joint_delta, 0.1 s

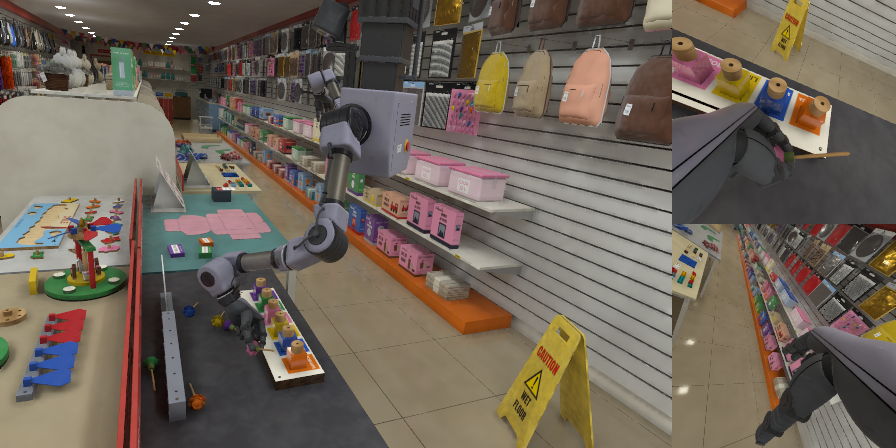R joints 78 47 50 158 94 -152, 541 -746 609, -6 -20 -98, 15 -97 19, 96, tips 15 -12 123, 26 105 124, 5 106 125, -16 106 122, -40 102 103. L joints -20 36 91 41 -106 -82, 115 518 79, -54 53 -65, 24 84 49, 3, tips 14 -34 124, 22 -59 126, 5 -44 66, -12 -41 59, -27 -39 54. Torso joints 628. Base. Camera -437 1419 745, 35 -89 -28, -92 -39 8

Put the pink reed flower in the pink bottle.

R501500499499500500500 L474428568260506671497t501493499i499507498m500500500r500500500l500500500 B500500500
